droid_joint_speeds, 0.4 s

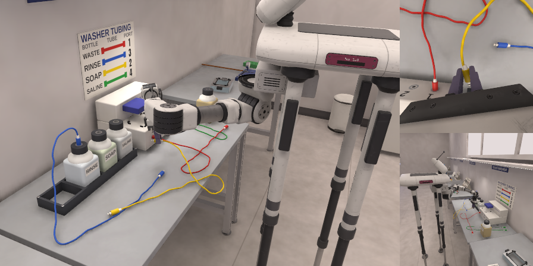R joints -53 95 95 118 -100 -86 -74, 635 -49 105, -15 -2 -99, -17 99 0, 16. Torso joints 656. Base. Camera 157 1217 823, 20 -87 -45, -97 -25 4

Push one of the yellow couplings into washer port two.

[0.68, 0.02, -0.06, -0.29, -0.07, -0.08, 0.09, 1.00, -0.004, 0.000, 0.000, 0.000]
